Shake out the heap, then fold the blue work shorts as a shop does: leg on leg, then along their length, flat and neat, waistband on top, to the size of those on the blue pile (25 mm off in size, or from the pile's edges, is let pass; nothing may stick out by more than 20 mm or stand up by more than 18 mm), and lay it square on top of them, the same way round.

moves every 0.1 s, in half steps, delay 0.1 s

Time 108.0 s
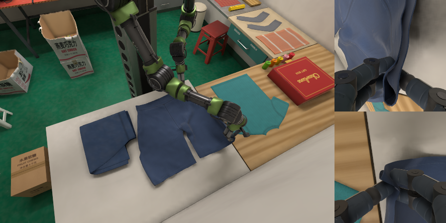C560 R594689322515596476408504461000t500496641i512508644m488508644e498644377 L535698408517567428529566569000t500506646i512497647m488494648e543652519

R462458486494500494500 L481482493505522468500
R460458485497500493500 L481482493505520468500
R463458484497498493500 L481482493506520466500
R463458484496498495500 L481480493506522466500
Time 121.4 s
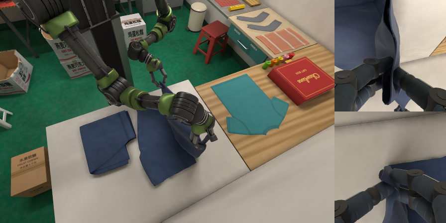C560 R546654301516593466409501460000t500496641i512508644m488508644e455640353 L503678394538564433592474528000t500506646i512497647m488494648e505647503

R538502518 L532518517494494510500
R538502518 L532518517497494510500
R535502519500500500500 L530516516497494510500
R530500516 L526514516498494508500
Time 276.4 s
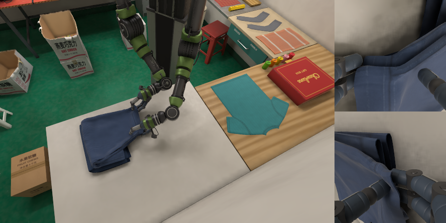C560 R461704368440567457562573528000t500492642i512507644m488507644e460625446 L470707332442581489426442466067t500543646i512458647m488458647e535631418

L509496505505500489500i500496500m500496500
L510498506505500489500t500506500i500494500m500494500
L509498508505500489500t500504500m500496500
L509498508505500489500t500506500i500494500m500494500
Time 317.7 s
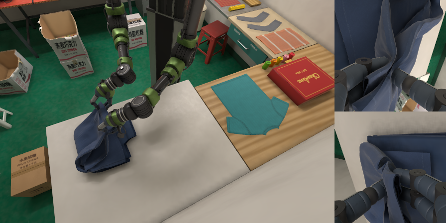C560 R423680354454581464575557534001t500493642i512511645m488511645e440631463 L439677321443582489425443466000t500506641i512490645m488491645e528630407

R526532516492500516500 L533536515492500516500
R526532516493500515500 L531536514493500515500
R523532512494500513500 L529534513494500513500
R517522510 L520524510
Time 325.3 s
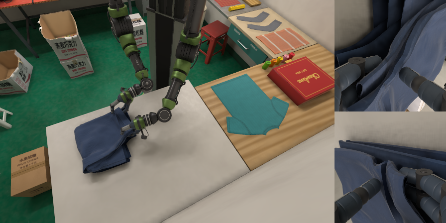C560 R436701361442570458564571529025t500478645i512520647m488521647e446629454 L455701328430570483436429471025t500522646i512480647m488480647e532631412

R497494501t500494500i500507500m500507500 L497494501t500506500i500493500m500493500
R497494501m500504500 L497494501t500503500i500496500m500497500
R497494501t500495500i500506500m500506500 L499492502t500506500i500494500m500495500
R497494501t500496500 L499494502t500503500i500497500m500497500
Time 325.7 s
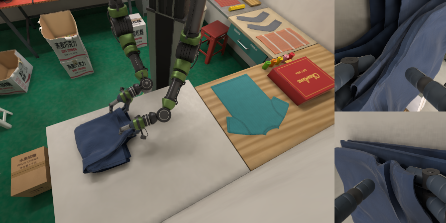C560 R436700360442570458565571529038t500472645i512527647m488527647e445629455 L454700328430570483436429471037t500528646i512473647m488473647e532631412

R499494502t500496500i500504500m500503500 Lt500504500i500496500m500496500
L499496502
hold
hold
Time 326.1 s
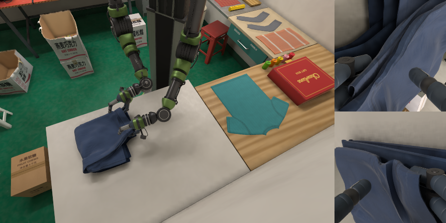C560 R436699360442570458565571529045t500468645i512530647m488530647e445629455 L454699328430570483436429471044t500531646i512470647m488470647e532631412

L501498503
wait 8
R504494505498500503500t500501500
R509492505496500507500t500503500i500498500m500498500
R510490506494500513500t500504499i500496499m500496499
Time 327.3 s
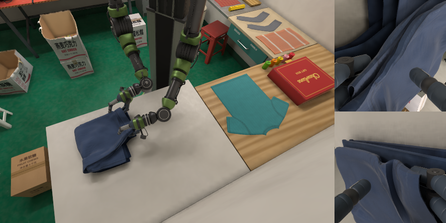C560 R436699361441569458563572529044t500469645i512530647m488530647e445629455 L454699328430570483436429471045t500532646i512470647m488469647e532631413

R512490507493500515500t500503500i500497500m500497500
R512492507493500515500t500505499i500496499m500496499
R512494507494500513500t500513497i500490498m500490498
R510498506497500510500t500504500i500496500m500496500
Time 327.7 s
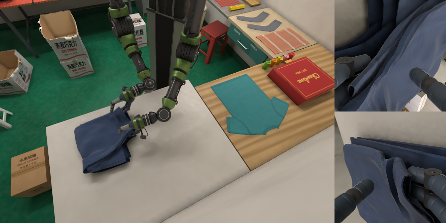C560 R438697361436562455557578526032t500476644i512525646m488525646e448629453 L454699328430570483436429471045t500532646i512470647m488469647e532631413

R509500505498500508500t500502501i500497501m500497501
R506504506t500499502i500498501m500498501
R506506506t500503500i500497500m500497500
R504506505t500514495i500489497m500489497
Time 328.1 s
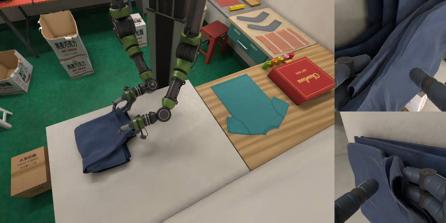C560 R439698362434559455554580525026t500479645i512521646m488522646e449628451 L454699328430570483436429471045t500532646i512470647m488469647e532631413

R505504503t500504500i500496500m500496500
R505504503t500502502i500497501m500497501
R504504505t500499503i500499502m500498502
R502504504t500502501i500497501m500496501
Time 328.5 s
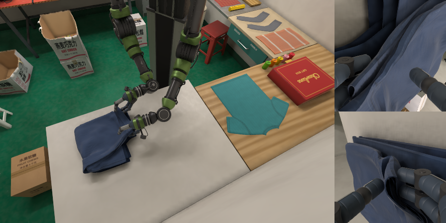C560 R440699362434559455554580525015t500484645i512516647m488517647e450628450 L454699328430570483436429471045t500532646i512470647m488469647e532631413

R502502504t500505500i500495500m500495500
Rt500505500i500495500m500494500
R501500503t500505500i500494500m500494500
Rt500505500i500495500m500494500
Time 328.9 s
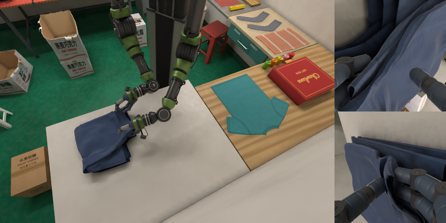C560 R440699362434559455554580525005t500489646i512511647m488511647e450628450 L454699328430570483436429471045t500532646i512470647m488469647e532631413

Rt500505500i500494500m500493500
Rt500506499i500493499m500493499
Rt500502499i500492499m500492499
Ri500492498m500491498
Rt500505498m500495498
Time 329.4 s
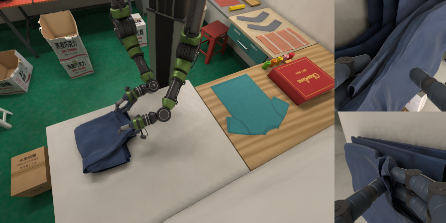C560 R440699362434560455555580525002t500488647i512507648m488507649e450628450 L454699328430570483436429471045t500532646i512470647m488469647e532631413

Rt500518492i500487494m500487493
Rt500529484i500479489m500479488
R498500503t500534478i500474484m500473484
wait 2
Ri500475485
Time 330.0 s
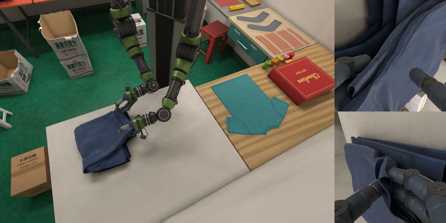C560 R440699363434560455555580525000t500491646i512506647m488506648e450628450 L454699328430570483436429471045t500532646i512470647m488469647e532631413

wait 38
R503500502
R507500504
R512502507499500497500
R515502509
R519504511
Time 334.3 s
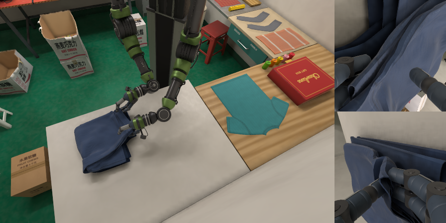C560 R441700363434560455555580525000t500491646i512506647m488506648e451628450 L454699328430570483436429471045t500532646i512470647m488469647e532631413

R520504512502500497500
R519508511503500495500
R517510510504500493500
R515512509502500492500
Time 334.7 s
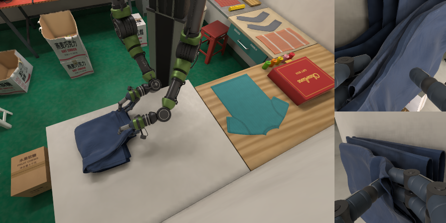C560 R445701365435562455557578526000t500491646i512506647m488506648e452628450 L454699328430570483436429471045t500532646i512470647m488469647e532631413

R514510508502500492500
R512508507502500492500
R508506507
R504504505502500497500
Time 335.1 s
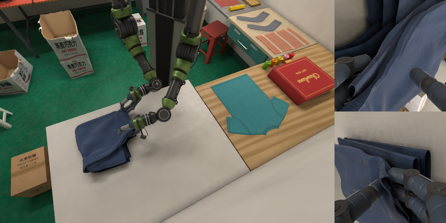C560 R447703366438565456560575527000t500491646i512506647m488506648e452628451 L454699328430570483436429471045t500532646i512470647m488469647e532631413

hold
hold
R501498503
hold
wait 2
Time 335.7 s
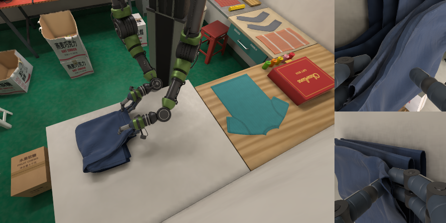C560 R447703366439566457561574528000t500491646i512506647m488506648e452628451 L454699328430570483436429471045t500532646i512470647m488469647e532631413

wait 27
L503500499i500499500
L509500496t500502500i500498500m500499500
L515500490
L522500487t500502500i500498500m500498500
L528498482
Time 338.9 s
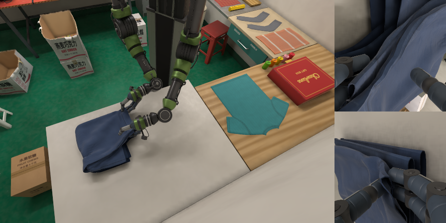C560 R447703366439566457561574528000t500491646i512506647m488506648e452628451 L456699327430570483436429471048t500533646i512468647m488468647e532631412

Rt500532480m500474485 L534498479t500503500i500497500m500497500
R497496501t500525486i500481490m500480490 L537496478t500502500i500498500
R496494500t500510495i500494496m500493496 L540496480t500504500i500496500m500497500
R494492499t500497499i500505499m500505499 L539494482m500497500
